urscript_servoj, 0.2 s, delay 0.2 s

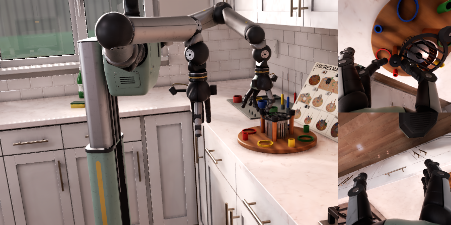R joints 157 74 -146 140 -85 17 59, 338 -358 192, 0 0 -100, 0 100 0, 126, tips 0 -75 145, 23 74 147, 0 74 147, -23 74 147. L joints 109 15 -117 89 -68 19 -63, 564 73 129, 0 1 -100, 69 -72 0, 30, tips 0 25 144, 23 -90 138, 0 -23 146, -23 -88 139. Torso joints 824. Base. Camera 455 -1612 573, -16 95 -26, 99 15 -7
servoj([2.7323, 1.2911, -2.5495, 2.4485, -1.4758, 0.2892, 1.0283]) # right
rq_move(0) # right
set_thumb([0.000, -0.075, 0.145]) # right
set_index([0.023, 0.074, 0.147]) # right
set_middle([0.000, 0.074, 0.147]) # right
set_ring([-0.023, 0.074, 0.147]) # right
servoj([1.9088, 0.2540, -2.0476, 1.5490, -1.1917, 0.3285, -1.0932]) # left
rq_move(194) # left
set_thumb([0.000, 0.025, 0.144]) # left
set_index([0.023, -0.090, 0.138]) # left
set_middle([0.000, -0.023, 0.146]) # left
set_ring([-0.023, -0.088, 0.139]) # left
set_torso([0.824])
set_base([0.000, 0.000, 0.0000])

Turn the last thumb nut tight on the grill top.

servoj([1.8767, 0.2647, -1.9958, 1.5360, -1.2385, 0.3022, -0.2037]) # left
rq_move(192) # left
set_index([0.023, -0.101, 0.130]) # left
set_middle([0.000, -0.024, 0.147]) # left
set_ring([-0.023, -0.101, 0.130]) # left
set_base([0.000, 0.000, 0.0004])
